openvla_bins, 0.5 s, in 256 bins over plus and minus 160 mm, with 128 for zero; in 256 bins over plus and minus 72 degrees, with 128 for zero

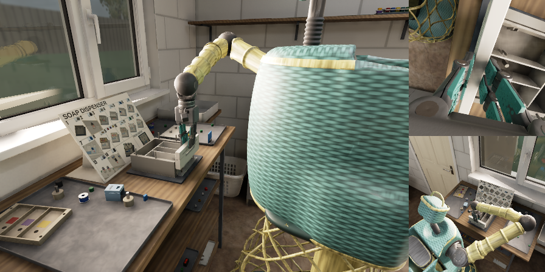R -67 23 951, 0 93 37, -94 -12 31, 19. Base. Camera 1397, -1 -93 -37

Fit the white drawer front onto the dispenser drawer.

126 135 132 128 128 128 0 128 128 128
